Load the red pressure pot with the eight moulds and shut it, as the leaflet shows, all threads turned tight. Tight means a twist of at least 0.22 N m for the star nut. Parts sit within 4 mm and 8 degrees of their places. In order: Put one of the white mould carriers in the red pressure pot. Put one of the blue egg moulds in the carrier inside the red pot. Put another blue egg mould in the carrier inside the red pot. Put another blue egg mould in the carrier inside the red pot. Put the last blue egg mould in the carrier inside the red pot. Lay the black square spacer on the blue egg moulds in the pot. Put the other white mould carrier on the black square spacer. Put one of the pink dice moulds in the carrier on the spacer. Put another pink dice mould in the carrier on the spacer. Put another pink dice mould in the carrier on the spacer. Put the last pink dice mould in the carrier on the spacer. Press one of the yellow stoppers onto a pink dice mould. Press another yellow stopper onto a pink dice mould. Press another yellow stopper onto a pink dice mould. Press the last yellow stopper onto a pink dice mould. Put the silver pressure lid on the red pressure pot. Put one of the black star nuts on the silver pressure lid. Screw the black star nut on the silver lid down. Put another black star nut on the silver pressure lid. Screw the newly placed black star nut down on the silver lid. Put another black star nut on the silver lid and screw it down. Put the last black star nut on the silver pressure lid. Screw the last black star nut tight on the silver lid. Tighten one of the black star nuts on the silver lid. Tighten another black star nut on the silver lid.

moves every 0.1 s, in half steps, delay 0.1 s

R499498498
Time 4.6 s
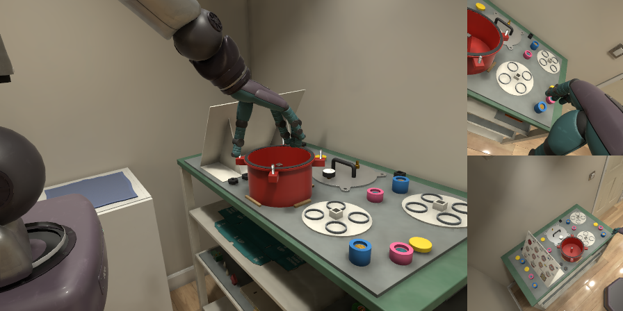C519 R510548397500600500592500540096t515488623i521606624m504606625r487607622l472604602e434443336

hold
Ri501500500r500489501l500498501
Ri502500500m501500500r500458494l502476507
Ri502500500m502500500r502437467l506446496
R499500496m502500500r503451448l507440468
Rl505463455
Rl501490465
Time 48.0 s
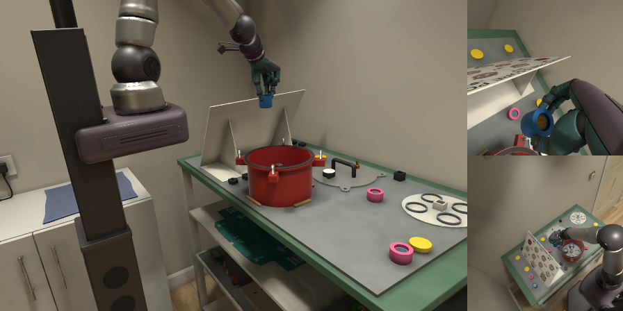C519 R522546516508600494553501585037t515519624i523572625m506572625r490542556l478542551e453426472

R496604385501470498500
R496614380501470498500
R496618380501470498500
R494610391501474498500
R494596405501478498500
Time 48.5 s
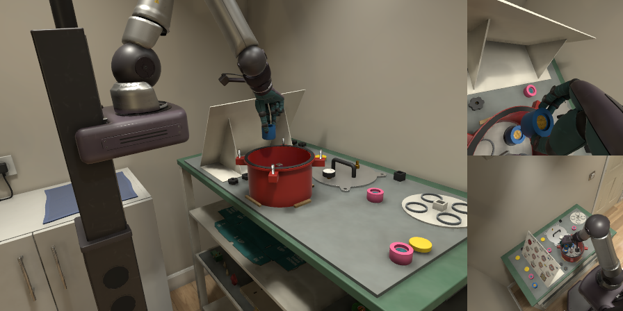C519 R522567494509600496534500594037t515519624i523572625m506572625r490542556l478542551e473434477

R492574428501484498500
R494544456
hold
R498506493
hold
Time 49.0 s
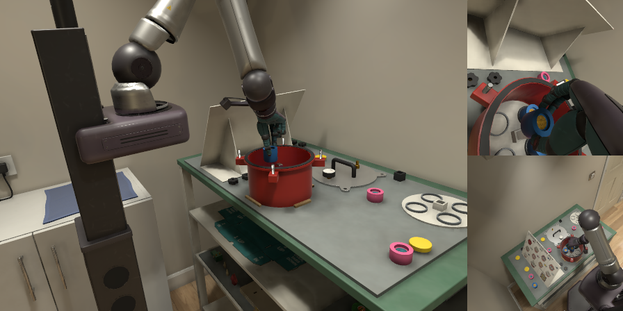C519 R521579483510599498526500597037t515519624i523572625m506572625r490542556l478542551e491445478

R499500497
R496500499
R483508501
R468522506
R456544511e522544547
R456562511e525586608
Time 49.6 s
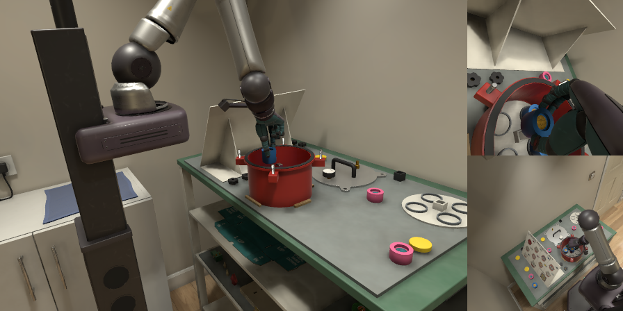C519 R519581483510599497526500597037t515519624i523572625m506572625r490542556l478542551e492446479

R468578506e525624641
R484584503e523642639
R494582498e518638609
R499574497e516620577
R497558495e511590550
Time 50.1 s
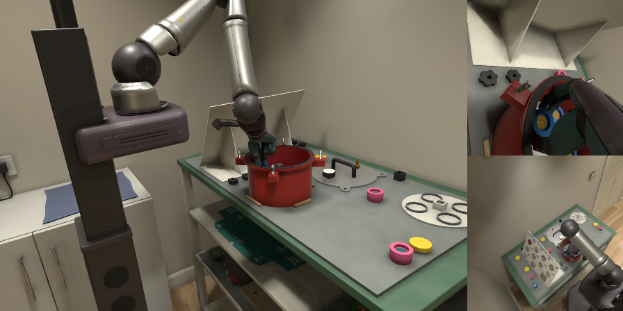C519 R514597485510599497526500597037t515519624i523572625m506572625r490542556l478542551e498473504

R499540497e507560530
R499522497
hold
hold
hold
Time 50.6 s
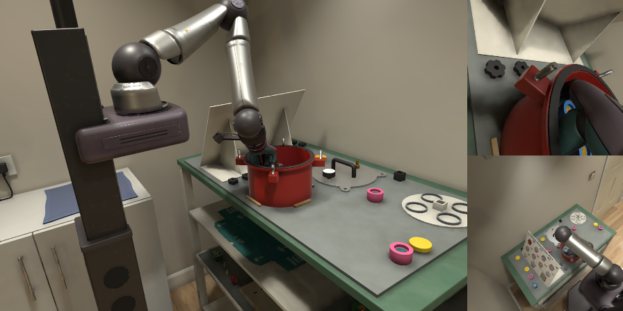C519 R513603485510599497526500597037t515519624i523572625m506572625r490542556l478542551e499480508

hold
hold
R498500499
R498502499
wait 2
R499502497500498500500t502510499i500496500m500496499r500501500
Rt501504500i500499500m500498500e498508506
R499500497t500499500i500501500m500501500r500499500e494512513
R499496497500498500500t500497500i500503500m500503500r500499500e487512519
R499476497500500500500t500495500i500505500m500505500e475498525
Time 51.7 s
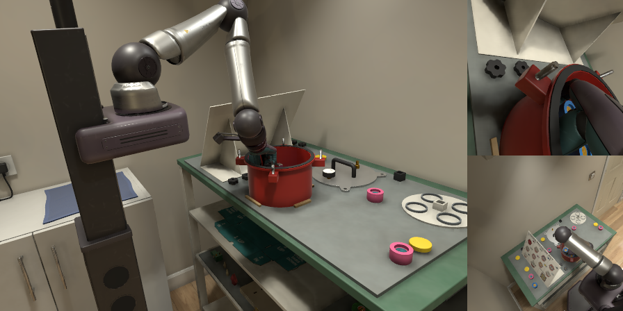C519 R514604485510599497525500597039t515518624i524573625m506572626r490542556l478542551e499481509

R501450496500502500500t500490500i500510500m500511500r500498502l500499501e465468518
R499410502500504500500t500494500i500508500m500509500r500499506l501498505e442422510
R497382509500506500500r500499505l500498504e424376487
R490356524500506500500m500501500l501498504e392338468
R479344537500506500500r500500502l501498503
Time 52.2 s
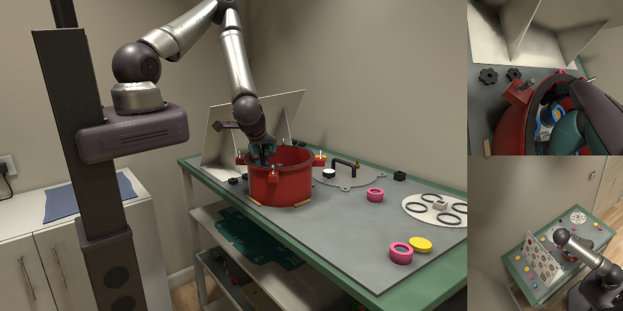C519 R514592485510599497526500596058t515510624i524583625m506583626r490540561l479540555e490472511

R469338555500508500500r500500502
R459340566500508500500r500500502l500500502
R453348579502510501500r500500502
R451360585502510501500r500500502e315370316
R451380585502510501500l500501501e361404298
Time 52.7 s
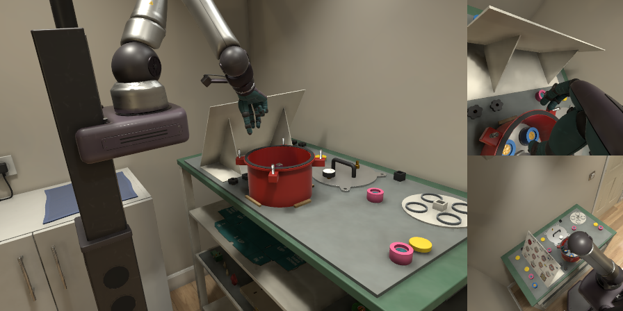C519 R507558498510599496532500595058t515510624i524583625m506583626r490540564l479538558e448431488

R454406582500510500500r500500501
R458426577500508500500
R458440577500508500500
R448452599502510501500
R436468624503512499500
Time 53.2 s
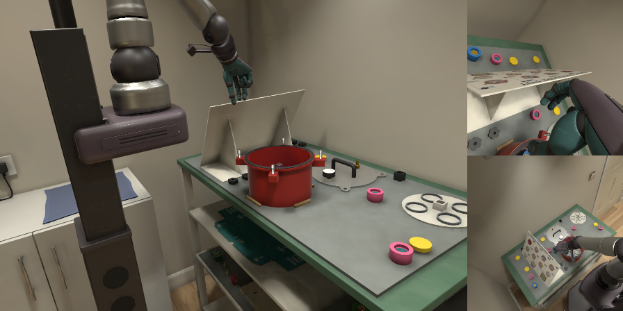C519 R498542513509599495537501593058t515510624i524583625m506583626r490540566l479539559e437423461

R429496639503514499500
R427526636503514499500
R437546614502512501500e467524613
R453550579e489522589
R466546550501506503500e496520570
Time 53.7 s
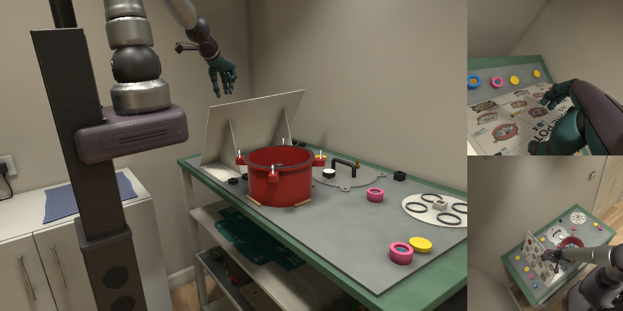C519 R486542538510599495544500590058t515510624i524583625m506583626r490540566l479539559e431425471

R477540532
R480538529500504500500
R481536532500504500500
R482536534503504499500
R477556543502506501500
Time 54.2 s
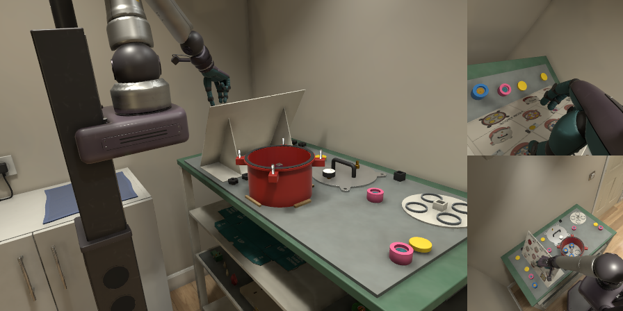C519 R480551547509599494547501588058t515510624i524583625m506583626r490540566l479539559e426430485

R468586559502508501500
R458614575500510500500e403628628
R455634584501510498500e406648625
R453644585501510498500
R453650583502510501500
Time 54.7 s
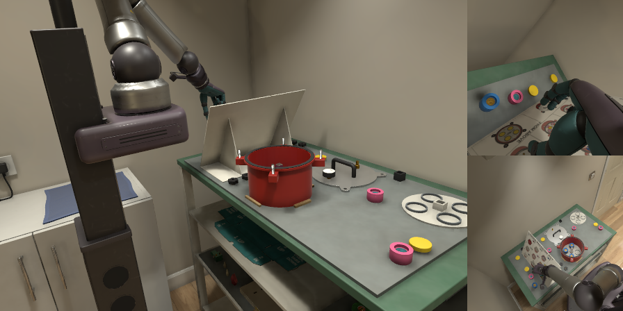C519 R473571562509599494552500585058t515510624i524583625m506583626r490540566l479539559e406456512

R456642576502508501500
R463624566502508501500
R473592548
R485554527
R492524510
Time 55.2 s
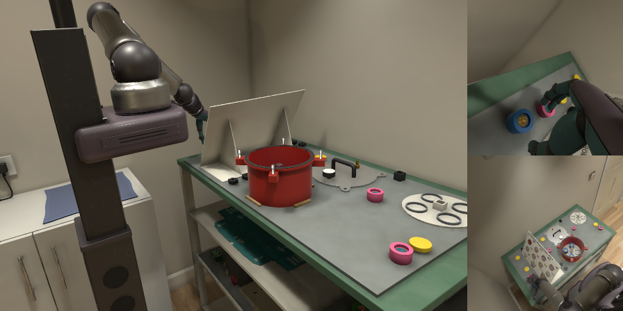C519 R465596576509599494557500582058t515510624i524583625m506583626r490540566l479539559e399479523

hold
hold
hold
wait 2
R501496498
hold
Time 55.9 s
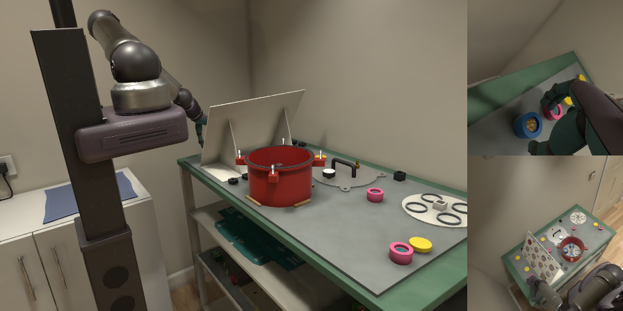C519 R465598577509599494557500582058t515510624i524583625m506583626r490540566l479539559e398480523

hold
hold
R501514498t500505500i500495500m500495500
R501530496
R501544496t500505500i500495500m500495500
R501546496t500504500i500495500m500494500
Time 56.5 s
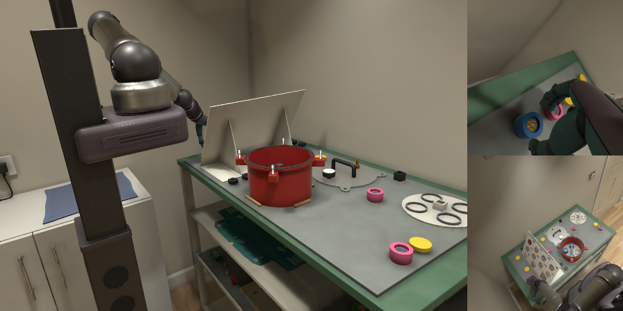C519 R465600577509599494557500582051t515513624i524579625m506580626r490540566l479539559e398482524

R501536498t500504500i500495500m500494500
R501522498t500504500i500495500m500494500
R501510498t500504500i500495500m500494500
Rt500499500i500495500m500499500
Rt500503500i500499500m500498499
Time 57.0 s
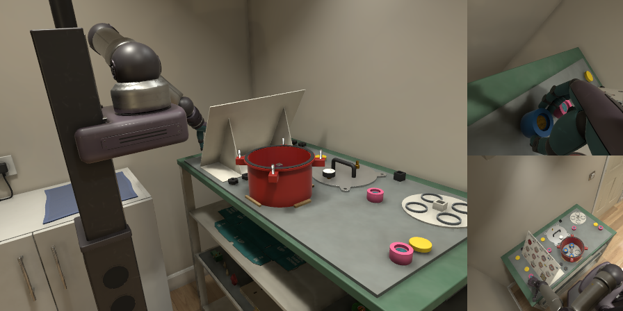C519 R465606577509599494557500582040t515518624i524573626m506572626r490540566l479539559e396490525

Rt501508499i499498499m500497498r500501498l500500499
Rt501513498i499496499m500495498r500500497l501500497
Ri499495499
Rt501512498i500494499m500494499r500500497l501501497
Rr500500497
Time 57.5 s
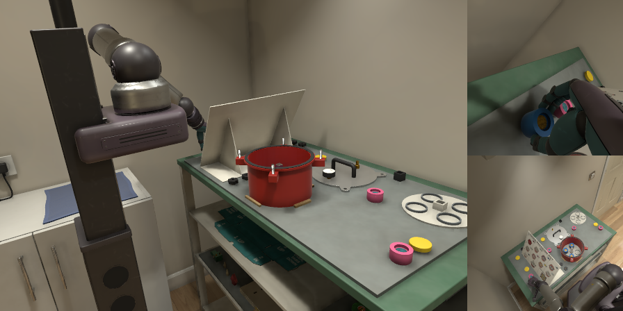C519 R465606576509599494557500582038t515519624i524572625m506572625r491540562l479540556e396490525

R501486496500496500500l500500498e508486501
R498464493500486500500i499494499r499500497l500500498e504468493
R495436477500472500500e494452481
R488412454500460500500r500501497l500501498
R480394426500448500500
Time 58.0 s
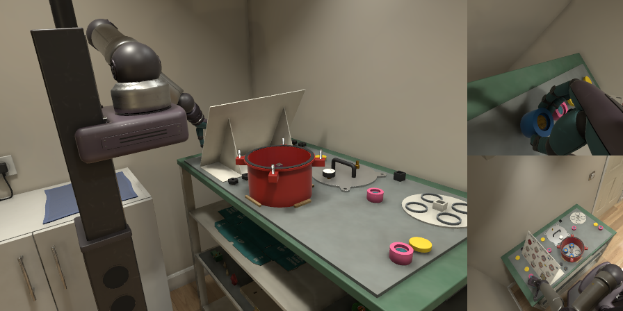C519 R465601575509599495549500587038t515519624i524572625m506571625r490540559l479540553e396486524

R473382403500438500500
R470378382500428500500r499501499l500501499e476418439
R468378369499422502500
R471384360499420502500
R477390353499418502500m500494498r500502499l500500499
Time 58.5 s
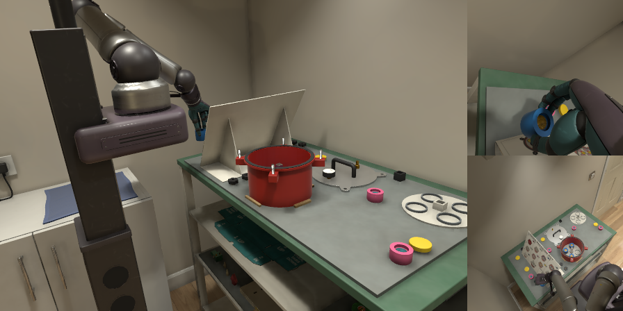C519 R460577555511599499506500600038t515519624i524572625m506571625r490541557l478542552e390472513

R487398348499418502500
R499406344499418502500e568418480
R516418343499418502500e589432500
R535432345499420502500e611448520
R545452365499432502500e618466533
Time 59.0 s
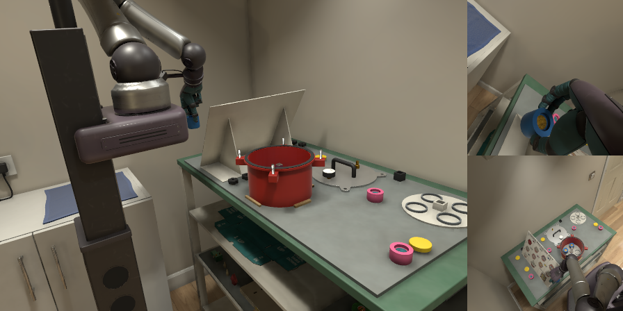C519 R459558526510599506452500588038t515519624i524572625m506571625r490543556l478542551e399454506

R545472397497450503500
R540486429497466501500
R536496449497474501500
R535498457498478499500
R534500456497480501500
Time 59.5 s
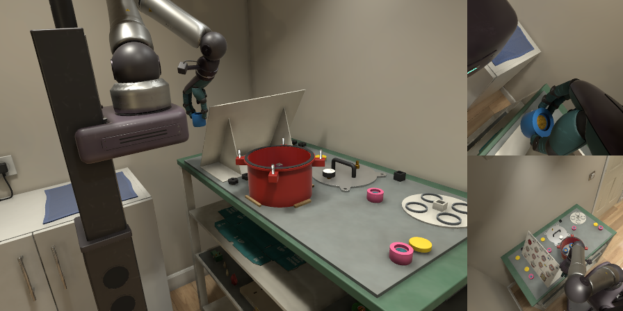C519 R466553508507599508427500569038t515519624i524572625m506571625r490543556l478542551e419450512

R533502458499482502500e589448462
R537504458499482502500e620408407
R546508458500480500500e641392368
R554510457501480498500e640412363
R558514458501478498500e630442377
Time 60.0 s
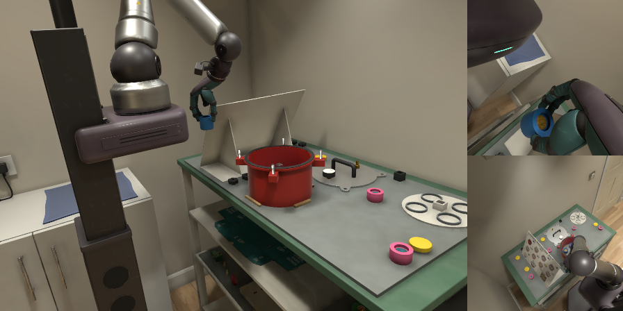C519 R474555500505600508419499559038t515519624i524572625m506571625r490543556l478542551e439439503

R558514458501480498500e616464391
R563518458501480498500e610482404
R566522459501480498500e606496415
R571526458501482498500e605508425
R573530459501482498500e600518434
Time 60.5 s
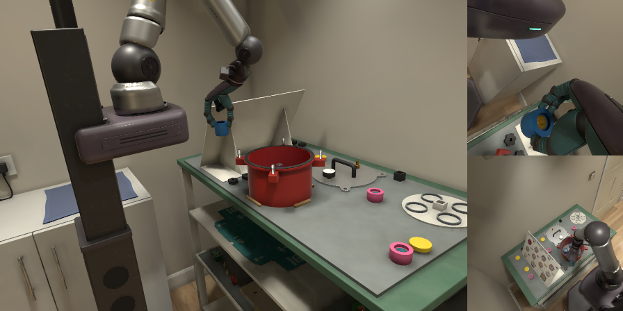C519 R488559492504599509411500545038t515519624i524572625m506571625r490543556l478542551e468432479

R585538454501480498500e608530435
R606554447500478500500e626550430
R628566439500478500500e636568427
R639574437500480500500e637584419
R632572439500484500500e621586416
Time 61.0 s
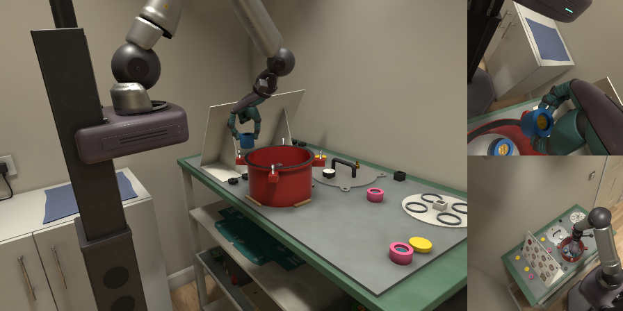C519 R506569483503600509406500533038t515519624i524572625m506571625r490543556l478542551e487439469

R614564448501488498500e599582419
R582548462501492498500e568564436
R549528478
R520512490
hold
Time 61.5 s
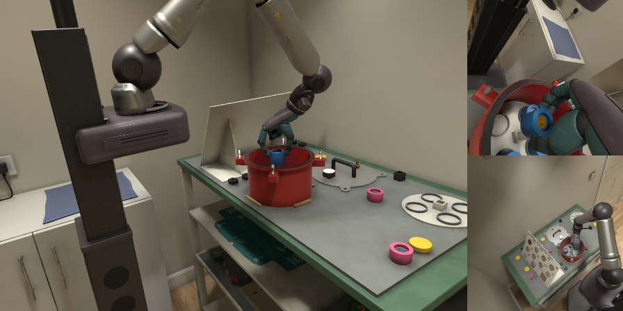C519 R525579474502599510403500526038t515519624i524572625m506571625r490543556l478542551e506453454

hold
hold
R498498499
hold
R497498501
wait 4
R491510484e506506481
R485524468e511514460
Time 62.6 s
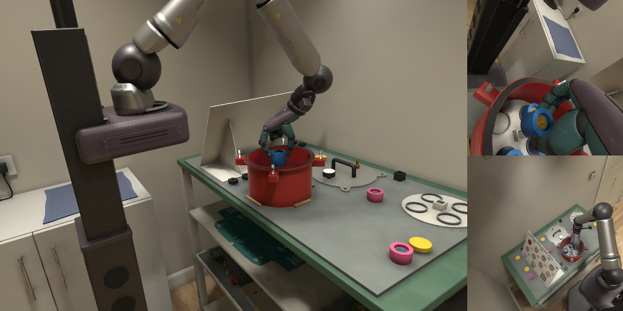C519 R526580475503599510403500526038t515519624i524572625m506571625r490543556l478542551e506454454

R482546458e522530440
R484564461e532548430
R488578473e540566431
R494586485e542576436
R497582495e539578446
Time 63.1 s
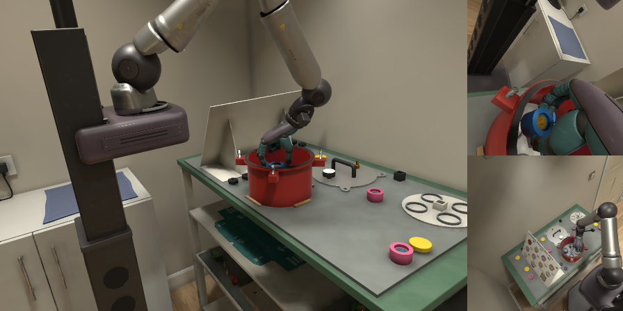C519 R523589468503599510403500526038t515519624i524572625m506571625r490543556l478542551e511460444

R498572499e532572454
R497554501e522556465
R498536499e515540475
R498520499e508524484
Re503512491
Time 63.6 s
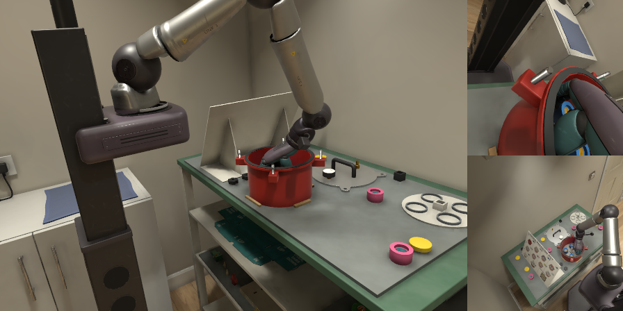C519 R523603468503599510403500526038t515519624i524572625m506571625r490543556l478542551e517473435

hold
hold
hold
R498498499500498500500t500506499i500497499m500497499
Rt500501500i500500501m500499500e501504492
Rt500498500i500502500m500502500
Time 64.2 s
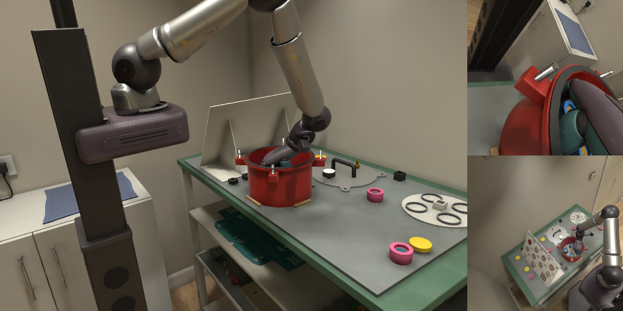C519 R523604468503599510403500526038t515518624i524572625m506571625r490543556l478542551e517475433

R498494499t500496500i500504500m500504500e497504482
R501474503500508500500t500494500i500508500m500509500r500499502l500499501
R504450506500516500500r500496504l501498505
R515418507500530500500t500499500i500504500m500504500r500499505l500499504
R523398512500540500500r500499503l501498504
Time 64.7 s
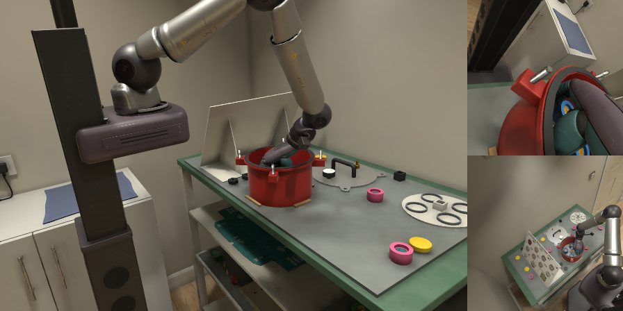C519 R524601468503599510404500528052t515512624i524580626m506580625r490541558l478540552e515473430

R539386511497550501500r500501504l501499504
R551386513497558501500l501499504
R565400509497566501500r500501503
R575416508499572502500r500500502
R585440503499576502500
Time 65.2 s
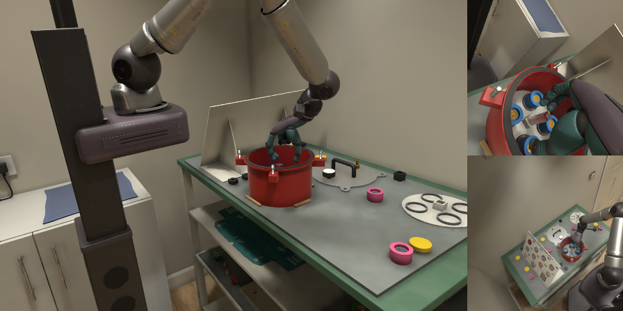C519 R532580470505600507419500559052t515513624i524581626m506580625r490541564l479539559e506459427

R596458504499578504500r500499501
R602480504499578504500r500499501
R607496508499578502500
R610512511499578502500
R615522515499580502500
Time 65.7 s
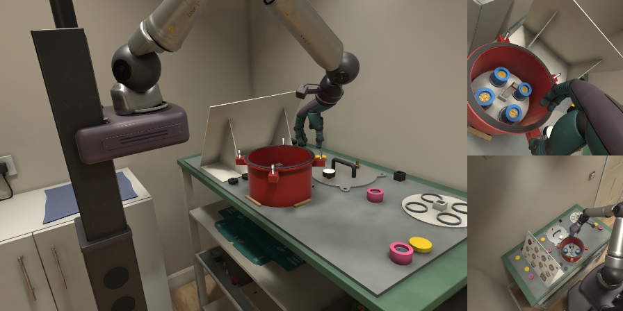C519 R551572471505600503460500592052t515513624i524581626m506580625r490540566l479539559e504458426

R620532519499580502500
R623540524499580502500
R628546528499580502500e546554545
R631552531501580503500e549560556
R634556534502580501500
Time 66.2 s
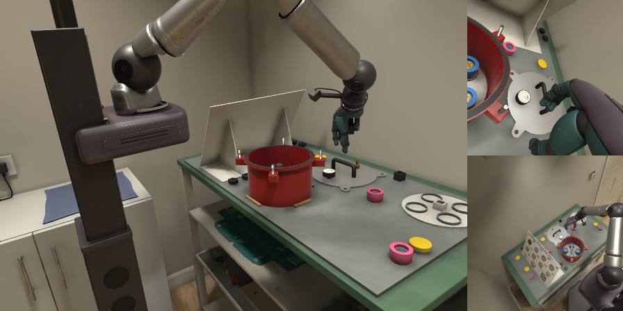C519 R578579475503600499520500598052t515513624i524581626m506580625r490540566l479539559e513468432

R635560537500578500500
R635562539500578500500
R635562539500576500500
R628562539500574500500
R621558536501568498500
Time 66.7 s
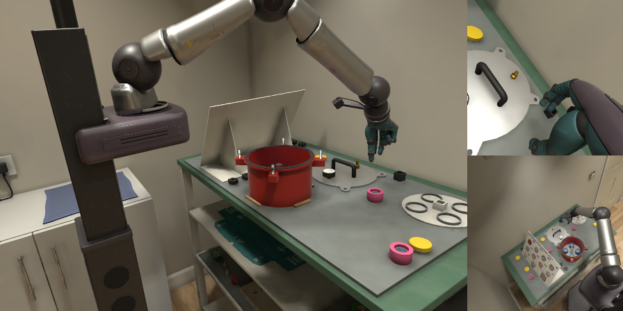C519 R602590481500600499564501577052t515513624i524581626m506580625r490540566l479539559e521481445

R606550535501558498500
R587540531501546498500
R556526523501530498500
R527514515
R508506507
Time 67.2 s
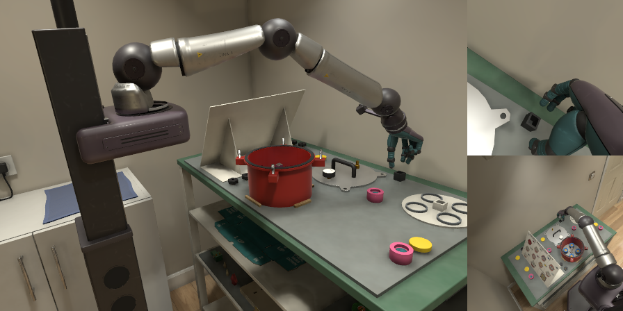C519 R624600488499600500589501546052t515513624i524581626m506580625r490540566l479539559e525504465

hold
R498500499
hold
R498506499t500505500i500495500m500495500
R498520499
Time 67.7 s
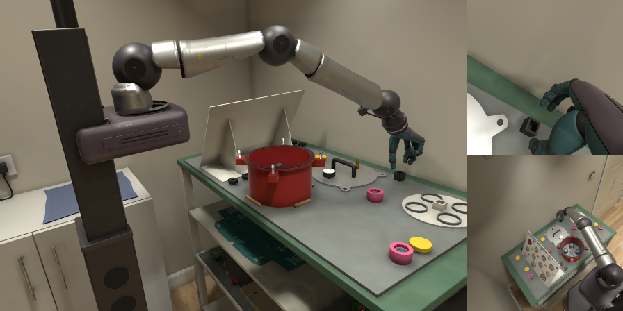C519 R625601488500600500589500545052t515513624i524580626m506580625r490540566l479539559e525505465

R499536497t500505500i500495500m500495500
R499546497t500504500i500494500m500495500
R497544497t500504500i500494500m500495500
R496530499t500504500i500494500m500495500
R498516499t500504500i500494500m500495500
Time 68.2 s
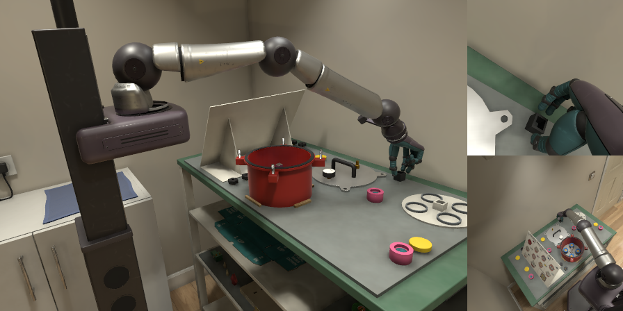C519 R625608488500600500589500545035t515521624i524571626m506571625r490540566l479539559e525511465

Rt500504500i500494500m500495500
R498500499t500504500i500494500m500495500
Rt500505500i500494500m500495500
Rt500505500i500493500m500495500
Rt500500499i499498500m500494500
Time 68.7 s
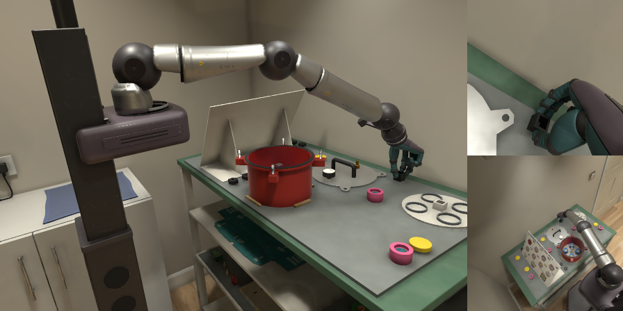C519 R625610488500600500589500545023t515526625i524563626m506564626r490540566l479539559e525514465

Rt500505499i499497499m500498499
Rt501510498i499495498m500498498r500500498l500501499
Rt501515497i499494498m500497498r500500497l501500497
Rm500496498r500500497l501500497
Rt502514497i499493498m499494498r500500497l501501497
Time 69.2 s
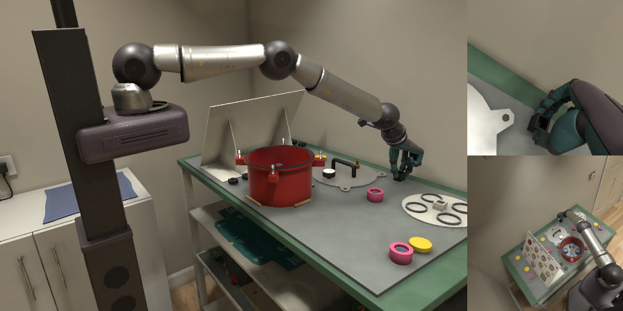C519 R625610488500600500589500545021t514526624i524561626m507563625r490540563l479539557e525514465

Rr500500497l501500497
R496494499t502513497i499492498r500500497l500500498
R494474500r500500497l500500498
R485450501
R458426499
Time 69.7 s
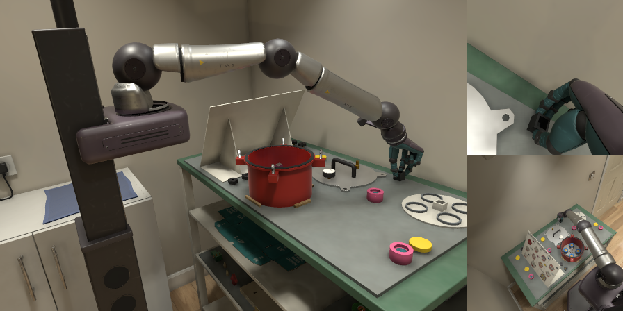C519 R624607488500600500589500545020t515526625i524561626m506562625r490540559l479539553e525510465

R424414494r500501498l500501498
R389408491500502500500
R360406489
R341412489r499501499l500501499
R333416489
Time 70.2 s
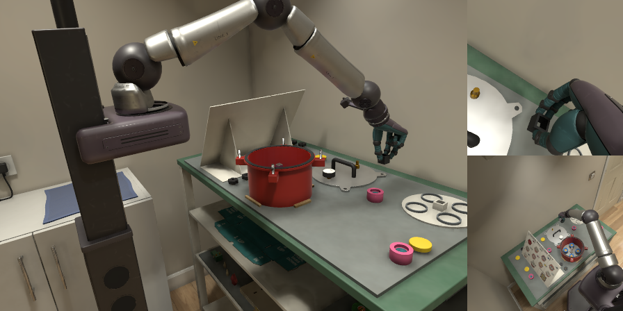C519 R604589487501600500590499544020t515526625i524561626m506562625r490541557l479541551e519476457

R329424487
R327430489m500495498r500502499l500501500
R323440487
R320448489e422418419
R318464488499500502500e429440417
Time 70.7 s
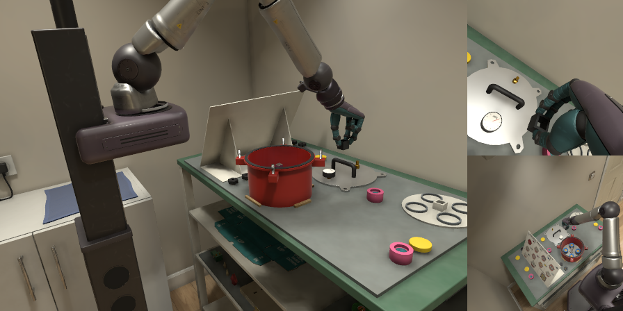C519 R574577484501600500590499544020t515526625i524561626m506562625r490543556l478542551e507456444

R318482488
R325508488
R335530489
R360546491
R386552494e529556444
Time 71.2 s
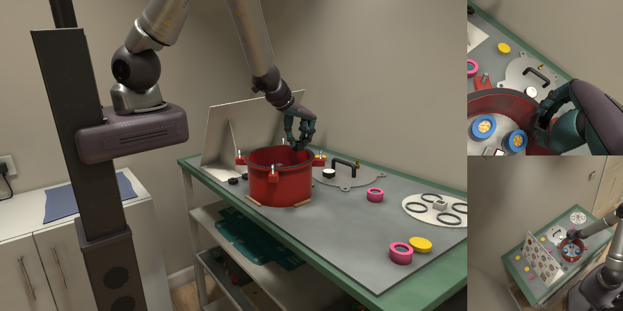C519 R540576482500600499590500544020t515526625i524561626m506562625r490543556l478542551e496449427

R425540496e528550461
R459524497
hold
hold
hold
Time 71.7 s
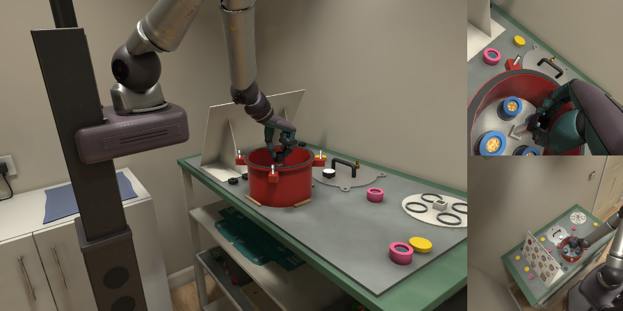C519 R528583482500600500590500544020t515526625i524561626m506562625r490543556l478542551e501457419

hold
R498510499502500501500
R498522499
R498532499504498501500
R500540500
R500554500
